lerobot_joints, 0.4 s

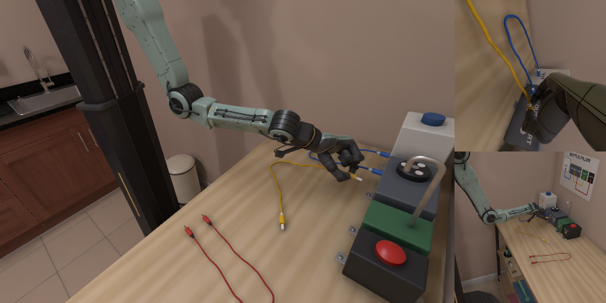R joints 14 14 77 35 -42 -104, 745 -92 70, 64 -40 -66, 53 85 0, 2, tips 22 41 128, 24 71 131, 8 54 76, -14 52 67. Torso joints 795. Base. Camera 580 -653 520, -30 77 -56, 95 30 -9
{"j1.pos": 13.5, "j2.pos": 14.1, "j3.pos": 77.4, "j4.pos": 35.0, "j5.pos": -41.8, "j6.pos": -104.5, "grip.pos": 2, "thumb_x.pos": 22.3, "thumb_y.pos": 41.1, "thumb_z.pos": 128.2, "index_x.pos": 24.1, "index_y.pos": 70.8, "index_z.pos": 130.6, "middle_x.pos": 7.8, "middle_y.pos": 53.7, "middle_z.pos": 76.0, "ring_x.pos": -13.6, "ring_y.pos": 52.2, "ring_z.pos": 67.4, "t1.pos": 794.7, "forward.pos": 0.0, "left.pos": 0.0, "turn_left.pos": 0.0}

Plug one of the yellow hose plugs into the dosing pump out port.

{"j1.pos": 13.6, "j2.pos": 19.6, "j3.pos": 66.6, "j4.pos": 45.8, "j5.pos": -44.0, "j6.pos": -119.0, "grip.pos": 0, "thumb_x.pos": 23.4, "thumb_y.pos": 50.4, "thumb_z.pos": 124.0, "index_x.pos": 25.9, "index_y.pos": 61.2, "index_z.pos": 125.4, "middle_x.pos": 7.8, "middle_y.pos": 53.4, "middle_z.pos": 76.3, "ring_x.pos": -13.6, "ring_y.pos": 51.6, "ring_z.pos": 67.3, "t1.pos": 794.7, "forward.pos": -0.1, "left.pos": 0.0, "turn_left.pos": 0.0}
